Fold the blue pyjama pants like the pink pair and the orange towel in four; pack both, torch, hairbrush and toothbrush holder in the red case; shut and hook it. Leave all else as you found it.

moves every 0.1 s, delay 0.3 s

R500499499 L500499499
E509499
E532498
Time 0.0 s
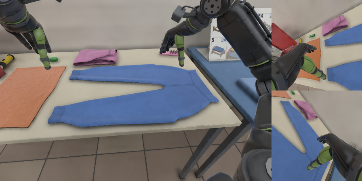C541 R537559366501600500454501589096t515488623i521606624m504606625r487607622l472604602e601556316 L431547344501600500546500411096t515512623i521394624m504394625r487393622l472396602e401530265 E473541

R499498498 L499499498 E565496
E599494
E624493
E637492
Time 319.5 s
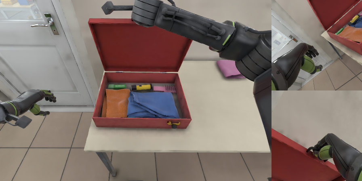C548 R506545391501576566502434576000t515539624i522548625m504548623r488547622l473553609e575540311 L410612330506595531484531406040t515481624i521426625m504425625r487425622l473423609e369546232 E500548

R506499515 B484505500
R507499515 B483505500
R507499515 B484505500
R506499514 B484505500
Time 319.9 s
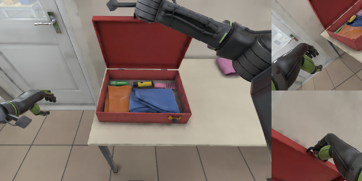C548 R508545398501576565502435576000t515539624i522548625m504548623r488547622l473553609e574541311 L410612330506595531484531406040t515481624i521426625m504425625r487425622l473423609e369546232 E500548

R506499515 B485505500
R506499514l502496499 B485505500
R506499513e493497501 B485505500
R506499513 B485505500
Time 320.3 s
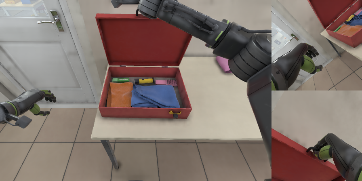C548 R510545404501576565502435576000t515539624i522548625m504548623r488547622l473553609e572541311 L410612330506595531484531406040t515481624i521426625m504425625r487425622l473423609e368546231 E500548

R505498512 B487504500
R505498511l501496498 B488504500
R505499511t504513495i498492497 B488504500
R505499510 B488504500
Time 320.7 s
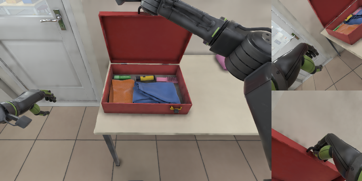C548 R513545412502576565502435576000t515539624i522548625m504548623r488547622l473553610e570540312 L410612330506595531484531406040t515481624i521426625m504425625r487425622l473423609e369546232 E500548

R504498508l501497499 B490503500
R504498507 B491503500
R504499508 B492503500
R503499506 B492502500
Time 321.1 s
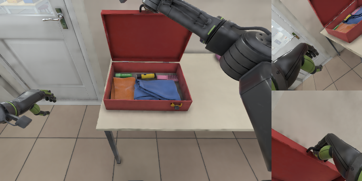C548 R514545416501576565502435576000t515539624i521549625m504548623r488547622l473552609e566540311 L410612330506595531484531406040t515481624i521426625m504425625r487425622l473423609e368546231 E500548

R503498504 B494502500
R503498503 B495502500
R502499503 B496501500
R501498501
